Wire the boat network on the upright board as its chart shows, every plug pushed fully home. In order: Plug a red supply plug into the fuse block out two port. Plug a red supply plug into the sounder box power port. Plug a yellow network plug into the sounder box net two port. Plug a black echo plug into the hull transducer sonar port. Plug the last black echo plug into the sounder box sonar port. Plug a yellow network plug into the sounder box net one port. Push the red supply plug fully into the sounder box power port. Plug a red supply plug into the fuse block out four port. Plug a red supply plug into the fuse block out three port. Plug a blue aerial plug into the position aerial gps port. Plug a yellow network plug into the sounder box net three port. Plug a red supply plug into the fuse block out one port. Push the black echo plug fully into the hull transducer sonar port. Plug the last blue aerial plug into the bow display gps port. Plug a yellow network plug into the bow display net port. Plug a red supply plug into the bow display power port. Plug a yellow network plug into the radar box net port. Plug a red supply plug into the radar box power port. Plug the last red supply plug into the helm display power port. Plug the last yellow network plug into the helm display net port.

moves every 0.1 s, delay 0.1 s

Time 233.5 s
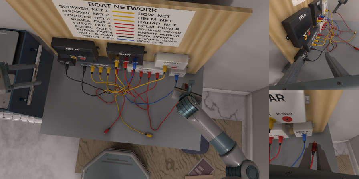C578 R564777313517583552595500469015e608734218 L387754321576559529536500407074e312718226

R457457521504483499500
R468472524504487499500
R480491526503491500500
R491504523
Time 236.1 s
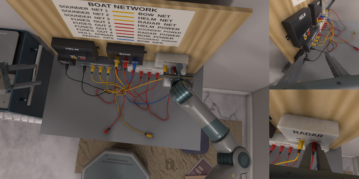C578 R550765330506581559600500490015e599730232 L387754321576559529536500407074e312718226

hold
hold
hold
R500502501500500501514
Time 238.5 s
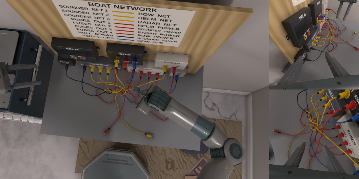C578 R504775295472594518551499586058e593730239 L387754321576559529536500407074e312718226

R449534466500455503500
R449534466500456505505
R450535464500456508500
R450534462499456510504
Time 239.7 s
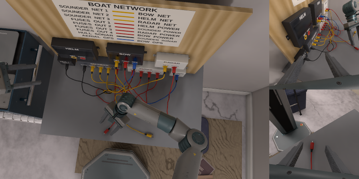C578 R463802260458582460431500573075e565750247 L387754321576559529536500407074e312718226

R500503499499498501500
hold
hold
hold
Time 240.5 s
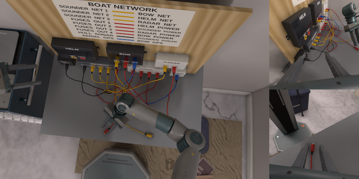C578 R462805258459581458429500570032e563752246 L387754321576559529536500407074e312718226

R499531497
R500529498
R500522500
R500515501
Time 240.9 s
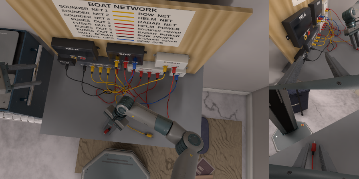C578 R462813257458581458429500571032e562756244 L387754321576559529536500407074e312718226

R500509501
R501506501500500500468
hold
hold
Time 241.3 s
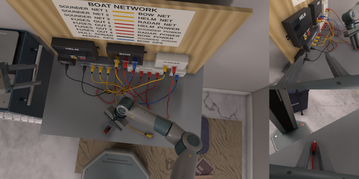C578 R462816256458581458430500571016e562757243 L387754321576559529536500407074e312718226

R501502502
R501501502
R501495502
R500487504501501499500
R496477511502507498500
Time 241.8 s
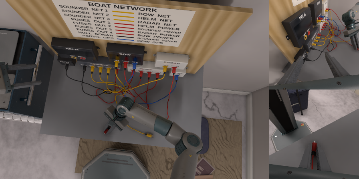C578 R462815256458581458430500571015e562756243 L387754321576559529536500407074e312718226

R491470520504514495500
R485468532505524492500
R480469541506531490500
R478472547506537489500
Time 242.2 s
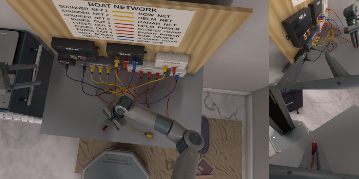C578 R460807261457584467439501579015e563753246 L387753321576559529536500407074e312718226

R478474549506541489500
R480476547504543489500
R481477545503543490500
R482477543501544492500
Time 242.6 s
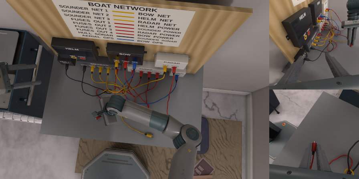C578 R452797277460591492483501599015e555746253 L387754321576559529536500407074e312718226

R482477542500544494500
R482478540500545496500
R482478539500544498500
R482478539501544500500
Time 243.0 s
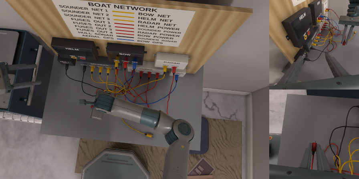C578 R447790289467594508526501597015e548743257 L387754321576559529536500407074e312718226

R482477539502544502500
R483477540503545503500
R484476540505544505500
R487476541507544505500
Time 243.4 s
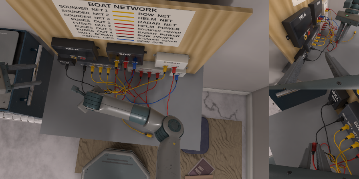C578 R441783301474593524568500573015e537741260 L387754321576559529536500407074e312718226

R489476541510543505500
R493476541512543505500e463485508
R496477541514542504500e466472512
R499479540515538502500e469459515
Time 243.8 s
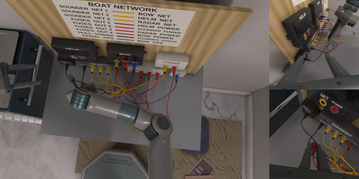C578 R437775313485589542594500533015e525738262 L387754321576559529536500407074e312718226

R500481538514532501500e471454515
R500486537510523500500e475454513
R499489535506514500500e480460510
R498493533e485468507
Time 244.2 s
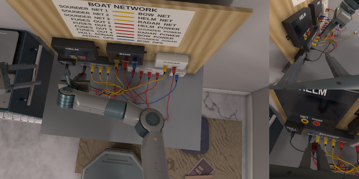C578 R436768325503582558600500495015e516726267 L387754321576559529536500407074e312718226

R498495529
R497497523
R498499516500500501500
hold
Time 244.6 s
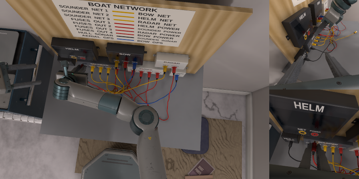C578 R435766335507580559599500490015e511718268 L387754321576559529536500407074e312718226

hold
hold
R500501502
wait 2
R500501505
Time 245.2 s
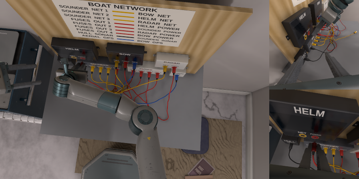C578 R435765336506580559599500490015e510718268 L387754321576559529536500407074e312718226

R500501508500501500500
R501501512
R501501514
R502501516
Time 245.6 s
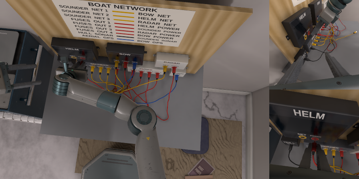C578 R435765338507580559599500489015e509717268 L387754321576559529536500407074e312718226

R501501516
R502501515
R502502514
hold
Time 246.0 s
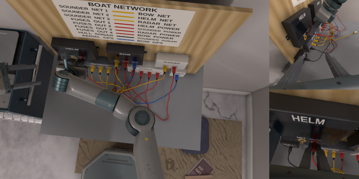C578 R435765341507581558599500489015e507716268 L387753321576558529536500407074e312718226

R501502512
hold
hold
hold
R501502504
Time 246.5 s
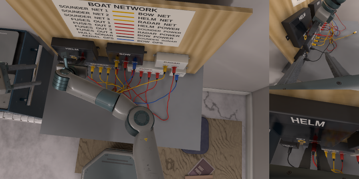C578 R435765342507581558599500489015e507716268 L387753321576559529536500407074e312718226

R501502501
R500502500
hold
hold
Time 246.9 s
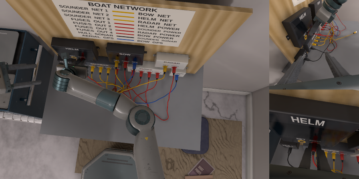C578 R435765342507580559599500489015e508717268 L387754321576559529536500407074e312718226

hold
hold
R500501500499500500514
hold
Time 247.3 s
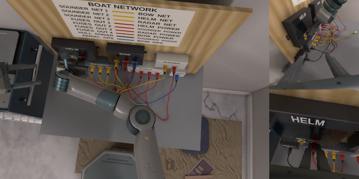C578 R435765342506580560599500489015e508717268 L387754321576559529536500407074e312718226

hold
R501502502
R501501502 L502502502
R500496498 L509505498499502502500
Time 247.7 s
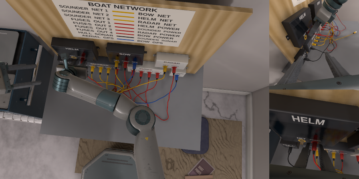C578 R435765341506580559599500489029e508717268 L387753321576559529536500407074e312718226

R500489492 L518509492499505504500
R504479482500498500500 L535515482498509506500e496492496
R511473474499497500505 L549521473497512509500
R528476468499493500500 L561526467497515510500
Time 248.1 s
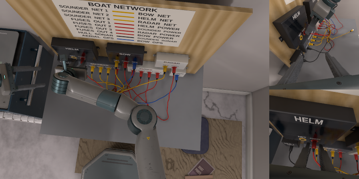C578 R436760338506580559599500490029e509715269 L393756317575562524530500405074e313718227

R545484467498490500505 L566528464498517511500
R561494470497486500500 L569529463498518510500
R571500475497484500504 L570529464499518510500
R577502479497483500500 L570529465499518509500
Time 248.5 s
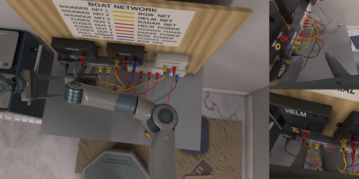C578 R449755327499581559600500501042e528714270 L414765306570571509512500401074e318721235

R579503481497483500504 L569529465500518507500
R579503480498483499500 L569529466500519506500
R579503478498483500504 L570528466500519505500e533515529
R578503477499483500500 L571528467500518504500e538515530
